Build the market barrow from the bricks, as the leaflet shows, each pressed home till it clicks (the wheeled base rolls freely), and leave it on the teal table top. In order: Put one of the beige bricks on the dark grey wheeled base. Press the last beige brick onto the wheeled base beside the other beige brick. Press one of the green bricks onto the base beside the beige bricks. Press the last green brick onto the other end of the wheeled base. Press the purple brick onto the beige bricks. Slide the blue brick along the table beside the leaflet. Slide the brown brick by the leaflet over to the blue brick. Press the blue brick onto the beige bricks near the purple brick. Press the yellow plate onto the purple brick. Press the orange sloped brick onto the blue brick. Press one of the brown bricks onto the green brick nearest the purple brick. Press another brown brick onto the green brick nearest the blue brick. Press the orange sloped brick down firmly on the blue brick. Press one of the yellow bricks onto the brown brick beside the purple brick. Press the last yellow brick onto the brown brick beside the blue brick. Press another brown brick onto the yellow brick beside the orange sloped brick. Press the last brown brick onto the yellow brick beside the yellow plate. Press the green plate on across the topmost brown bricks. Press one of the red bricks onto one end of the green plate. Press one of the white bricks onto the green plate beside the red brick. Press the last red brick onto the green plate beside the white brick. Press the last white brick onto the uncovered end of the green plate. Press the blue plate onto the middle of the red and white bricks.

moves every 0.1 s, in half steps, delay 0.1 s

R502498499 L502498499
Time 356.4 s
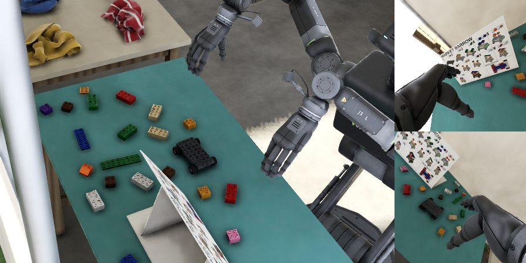C543 R535762599500600500427500432096t515488623i521606624m504606625r487607622l472604602e604730672 L577755495500600500573500568096t515512623i521394624m504394625r487393622l472396602e657725465

R503490501 L504490500e494506501
R505476502e489506510 L505474502e486512502
R505456502499500503500e480502514 L506456504499500503500e481510507
R504444500e477490511 L504444503e482502513
R503440501e478476506 L503440501e484494517
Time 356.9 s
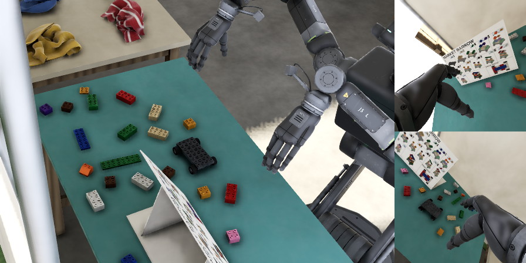C543 R536756600499600499427499432096t515488623i521606624m504606625r487607622l472604602e603730673 L577749496499600500573501568096t515512623i521394624m504394625r487393622l472396602e655726465

R504450498e480474505 L504452498e487492515
R501454497e482472504 L501458497e488490517
R500456496e484468503 L500460496e488492517
R498466496502500499500e488468503 L500468496e486500518
R500482496e490480503 L498486496501500497500e484516517
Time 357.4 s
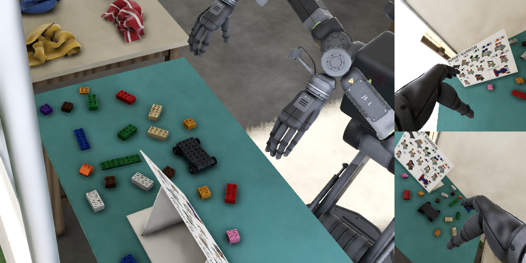C543 R536744600500600499427499432096t515488623i521606624m504606625r487607622l472604602e598723675 L577737496499600500573501568096t515512623i521394624m504394625r487393622l472396602e652724469

Le487518511
hold
hold
hold
hold
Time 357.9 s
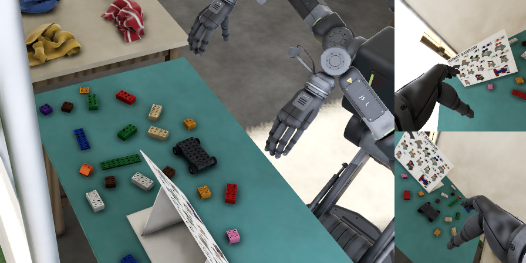C543 R535743599500600500427500432096t515488623i521606624m504606625r487607622l472604602e596721675 L576736495501600500573499568096t515512623i521394624m504394625r487393622l472396602e650727471

hold
Ri501500500r500495501
Rm501500500r500472499l501485506
Ri502500500m502500500r501440477l505454502
Rr502443452l507438477 L504498498
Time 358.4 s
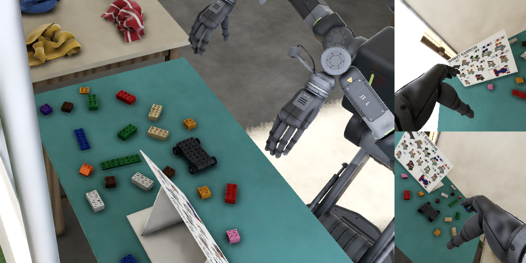C543 R535743599500600500427500432096t515488623i522605624m505606625r487586622l473594607e597721675 L576736495500600500573500568096t515512623i521394624m504394625r487393622l472396602e650727471

Rr505469448l506455454
Rr502494470l504484459
Rr500499493l500499480
Rr500500498l501500497
R496508497t500504501i500493501m500496500r500500498l501500497
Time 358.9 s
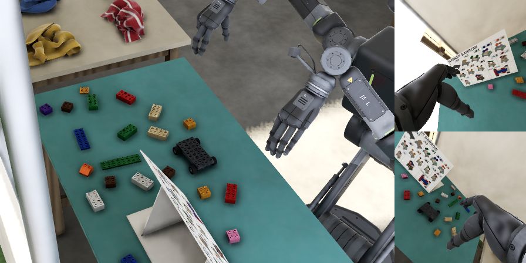C543 R536743599500600500427500432096t515488623i523606624m506606625r490540569l478539562e597721675 L577736495501600500573500568096t515512623i521394624m504394625r487393622l472396602e650727471

R485532496t500510501i500487501m500490500
R472562491t500511501i501486501m500488500
R460588490t500513500i501489500m500488500
R453602489500498500500t500512500i500489500m500488500
R450606488500496500500t500512500i500489500m500488500
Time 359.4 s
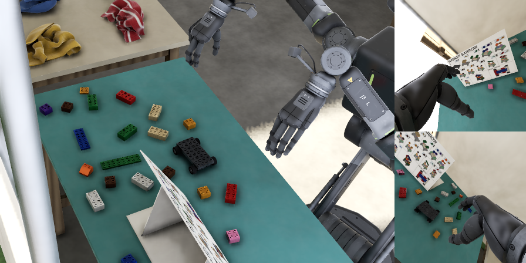C543 R529757598500600500427500432072t515503624i524588626m506592625r490540567l479539559e595723674 L577736495501600500573500568096t515512623i521394624m504394625r487393622l472396602e650727471

R449608487500492500500t500512500i500491500m501488500
R450606488501488502500t500504500i500495500m501495500
R451606490501484502500t500503500m500495500
R451606490498480501500t500499500i500499500m500499500
R450608488498474501500t500509499i499494499m500495499r500500498l500500499
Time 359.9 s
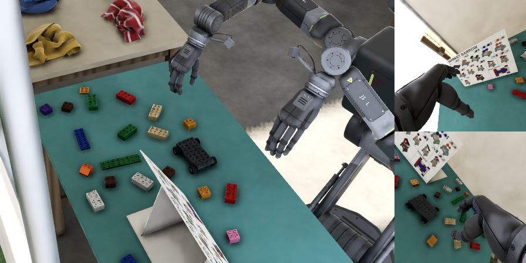C543 R516784595501600500434501425049t515514624i524577626m506578625r490540567l479539559e586730670 L577736495500600500573500568096t515512623i521394624m504394625r487393622l472396602e650727471

R450606488499470503500t500503500i500499500m500499500r500500499l500501500
R452604488501466502500t500509499i500496499m500495499r500500499
R455596490501466502500t500498500i500503500m500501500r500500501l500500501
R460586490501468502500
R468570493501474502500
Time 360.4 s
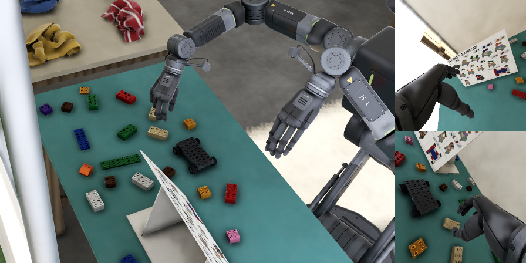C543 R504809593501600500454500411038t515521624i523574625m506575625r490540565l479539559e574745660 L576736495501600500573500568096t515512623i521394624m504394625r487393622l472396602e650727470

R478550495498482501500
R490522498498490501500
R500504500
hold
R504496498501500502500
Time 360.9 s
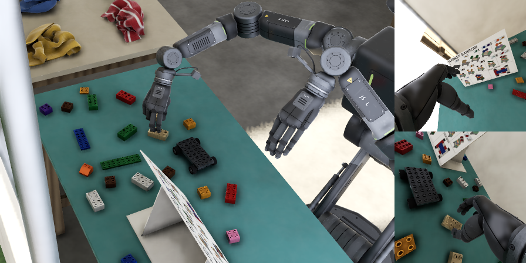C543 R499820592501600499467500406045t515517624i523577625m507577625r490540566l479539560e569754653 L576736495501600500573500568096t515512623i521394624m504394625r487393622l472396602e650727470

hold
R502496499
hold
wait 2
R504492500
hold
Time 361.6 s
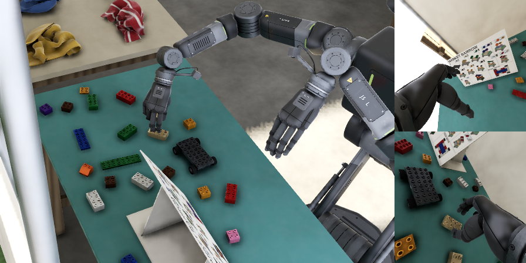C543 R499820592500600500467500406045t515517624i523577625m507577625r490540566l479539560e569753653 L576736495501600500573500568096t515512623i521394624m504394625r487393622l472396602e650727470

R504494500
hold
hold
R496514502
R493530503
R495542503
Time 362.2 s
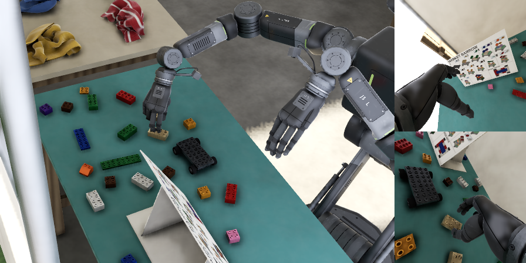C543 R499821592500600500467500406045t515517624i523577625m507577625r490540566l479539560e569754653 L577736495501600500573500568096t515512623i521394624m504394625r487393622l472396602e650727470

R499540503
R504532500
R504522500501500502500
hold
hold
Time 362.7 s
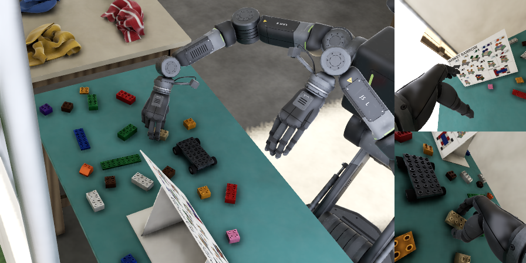C543 R498830593500600500467500406045t515517624i523577625m507577625r490540566l479539560e568758651 L576736495501600500573500568096t515512623i521394624m504394625r487393622l472396602e650727470

hold
Rt500505500i500496500m500496500
hold
Ri500496500m500496500
Rt500503500i500496500m500496500
Rt500503500i500496500m500496500
R502498499i500496500m500496500
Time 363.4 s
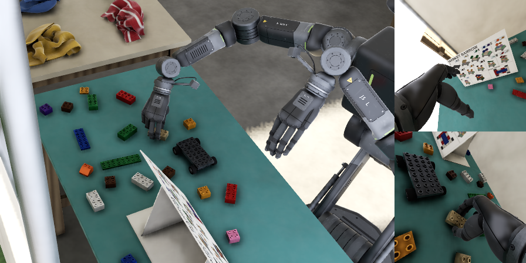C543 R498830593500600500467500406034t515522624i523571625m506571625r490540566l479539560e568758651 L576736495501600500573500568096t515512623i521394624m504394625r487393622l472396602e650727470

Rt500503500i500496500m500496500
Rt500503500i500496500m500496500
Rt499500500i501500500m500501500
Rt500508498i500498499m500498499r500500499l500500499
Rt501515496i499494498m499494497r500500497l501500497
Rt502519495i499491498m499491497
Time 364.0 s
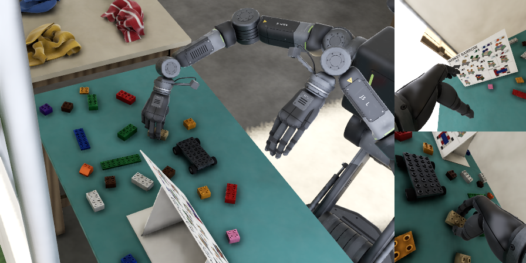C543 R498830593500600500467500406028t515525624i524568625m507568625r490540566l479539559e568758650 L576736495501600500573500568096t515512623i521394624m504394625r487393622l472396602e650727471

R504486498i499491498r500500497l501501497
R504468498i499490498m500491498r500500497l501500497
R513448489500508500500m500491497r500500497l500500498
R528436475500518500500r500500497l500500498
R544438461500528500500t502518495r500500497l500500498
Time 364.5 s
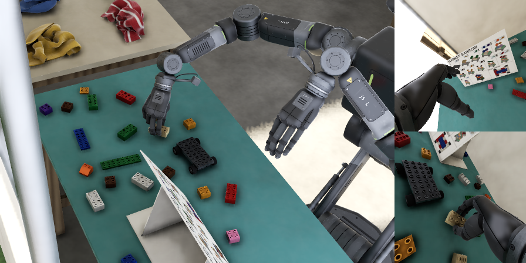C543 R499825592500600500466500406026t515526624i524567625m506567625r491540561l479539555e569756652 L576736495501600500573499568096t515512623i521394624m504394625r487393622l472396602e650727470

R554452454500534500500
R558470450500536500500r499501498l500501498
R557480448500536500500
R555484447499536498500
R555488449499536498500r500501499l500501499
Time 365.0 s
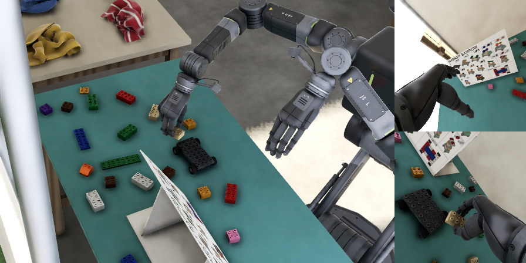C543 R512815579500600501439500421026t515526624i524567625m506567625r490540557l479541552e573748658 L577736495501600500573499568096t515512623i521394624m504394625r487393622l472396602e650727471

R554490450500534500500
R553492453500532500500
R545492459498530501500r500502499
R535492468498526501500
R525494477500516500500e490508483
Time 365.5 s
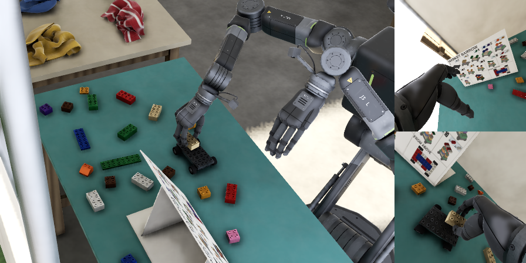C543 R524813568500600500420500440026t515526624i524567625m506567625r490542556l478541551e571750656 L577736495501600500573499568096t515512623i521394624m504394625r487393622l472396602e650727471

R512496488500508500500
R505496497
hold
hold
hold
hold
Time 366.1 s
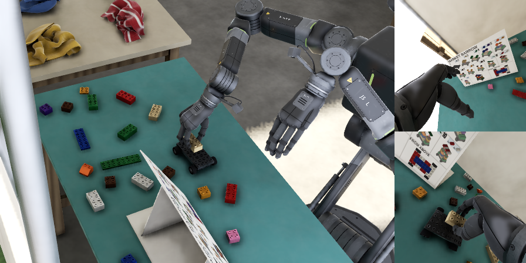C543 R526813566500600500417500445026t515526624i524567625m506567625r490543556l478541551e570751654 L576736495501600500573500568096t515512623i521394624m504394625r487393622l472396602e650727471

R504500498
hold
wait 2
R499512498
R497528495
R500534496
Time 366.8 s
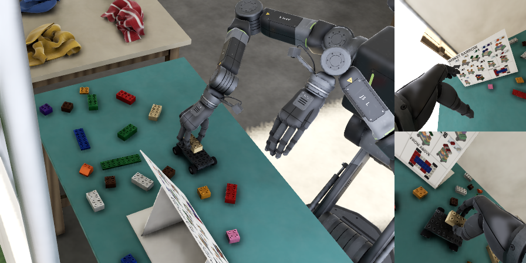C543 R526814566500600500417500445026t515526624i524567625m506567625r490543556l478541551e570752654 L577736495501600500573500568096t515512623i521394624m504394625r487393622l472396602e650727471

R501528497
R502520499
R503512501
R503508501
R503508501
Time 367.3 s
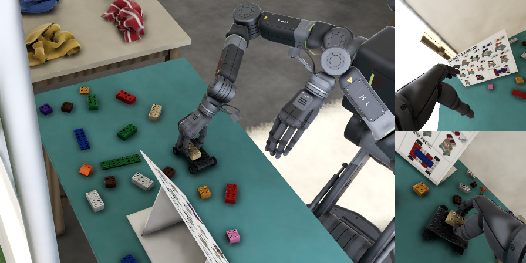C543 R525821565500600500417500445026t515526624i524567625m506567625r490543556l478541551e569755652 L576736495501600500573500568096t515512623i521394624m504394625r487393622l472396602e650727471

R503510501
R503514501
hold
hold
R502514504
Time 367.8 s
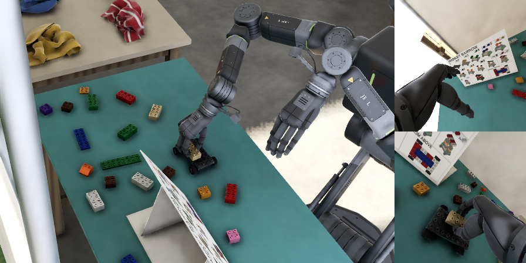C543 R525822565500600499417499445026t515525624i524567625m506567624r490543556l478541551e569755652 L577736495500600500573500568096t515512623i521394624m504394625r487393622l472396602e650727471

hold
hold
hold
R504518503t503528491i498486496m500488496
R502522504t504536486i498482494m499484494
R502526504t504536485
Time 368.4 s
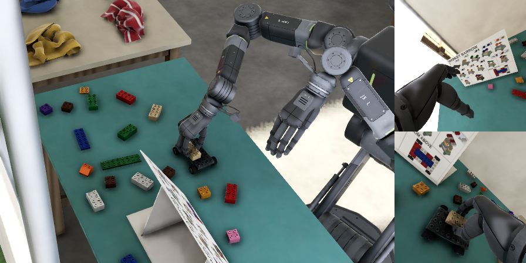C543 R525822565499600499417499445026t515525624i523566625m506566624r490543556l478541551e569755652 L577736495500600500573500568096t515512623i521394624m504394625r487393622l472396602e650727471

R502530504t504537485m499483493
R504530503
hold
hold
hold
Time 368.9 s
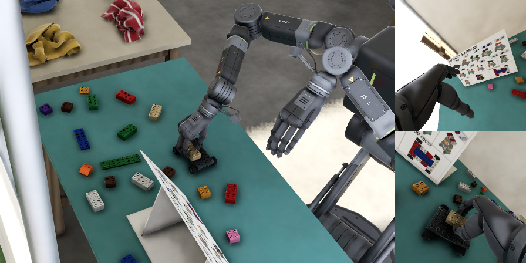C543 R525823565499600499417499445025t515526624i524566625m506566624r490543556l478541551e569755652 L577736496500600500573500568096t515512623i521394624m504394625r487393622l472396602e650726471

hold
hold
R503512501t502520494i499491497m499491497
R503502501t500501500i500499500m500499500
R502498499t500499500i500501500m500501500
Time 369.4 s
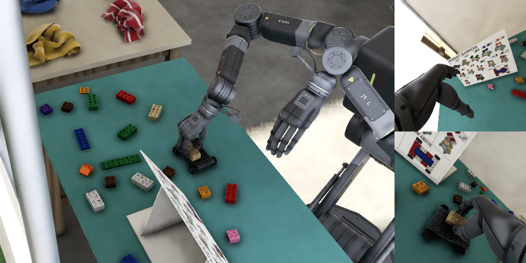C543 R525823565499600499417499445025t515526624i524566625m506566624r490543556l478541551e569755652 L577736496500600500573500568096t515512623i521394624m504394625r487393622l472396602e650727471

Rt500499500i500501500m500501500
Rt500499500i500502500m500502500
R504494500t500499500i500503500m500503500
R503480501t500493500i500507500m500507500r500500503l500500502
R500464504t500497500i500504500m500504500r500499504l500499503
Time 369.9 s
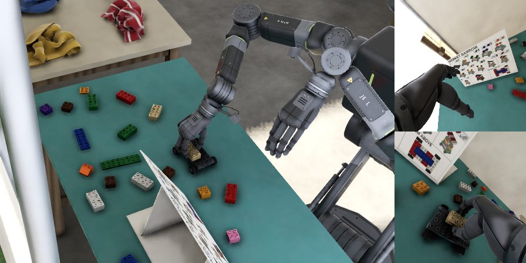C543 R525822565500600500417500445033t515522624i524570625m506570624r490543556l478541551e569755652 L577736495501600500573500568096t515512623i521394624m504394625r487393622l472396602e650726471

R490452520500492500500t500493500i500508500m500508501r500497504
R478450542500482500500t500490500i500511500m500512501r500498505l501498505
R463464566500472500500t500485500i500515500m500516500r500500504l500500503
R455486582500466500500t500487500i500514500m500514500r500500504l500500503
R451502588500462500500m500508500l500500502
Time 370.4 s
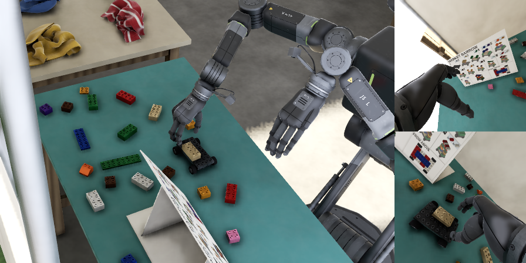C543 R520813575500600500425500434065t515507624i524587625m506587625r490541563l478540557e572747658 L577736495501600500573500568096t515512623i521394624m504394625r487393622l472396602e650726471

R450508590500462500500t500496500r500500502
R449510589500462500500
R449512589500462500500l501500501
R451512588501462502500
R452512585501462502500
